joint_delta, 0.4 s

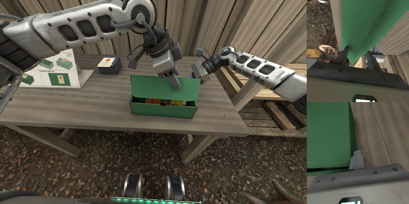R joints 74 39 -76 68 -57 69 -72, 548 -124 881, -1 74 -67, 100 1 0, 0. L joints 96 23 -81 104 -87 69 -8, 416 -62 999, 15 -50 -85, 99 2 16, 53. Torso joints 340. Base. Head 3 48. Camera 118 4 1210, 66 3 -75, 4 -100 0

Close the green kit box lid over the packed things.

R493516499535497488511501 L500499498498494497501499 B500500500
